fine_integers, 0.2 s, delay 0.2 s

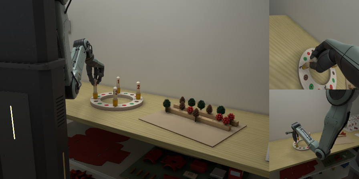R 616 83 129, 4 0 -100, 97 -23 4, 11, tips 19 40 148, 31 69 149, 8 71 149, -13 52 67. Base. Camera -813 -559 506, 93 26 -26, 27 -96 1
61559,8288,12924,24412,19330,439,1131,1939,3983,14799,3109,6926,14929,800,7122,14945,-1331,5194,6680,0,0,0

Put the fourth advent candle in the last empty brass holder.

61521,8278,10823,24432,19343,383,0,2230,6265,14001,2816,5829,14531,755,5937,14457,-1333,5198,6672,2,0,-2
